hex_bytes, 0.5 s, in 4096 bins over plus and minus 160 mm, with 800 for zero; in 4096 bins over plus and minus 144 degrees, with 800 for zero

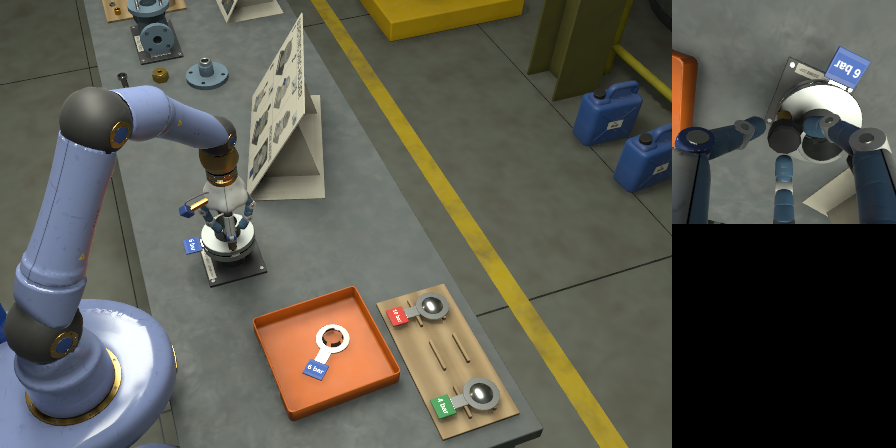R -222 1078 995, 0 100 -1, -20 1 98, 41, tips 0 -28 146, 25 14 146, -25 14 147. Base. Camera 1222, 0 73 68, 100 0 0

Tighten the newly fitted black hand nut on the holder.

7FB8028078027FE4A6B6A800800800800800800800800800800800800
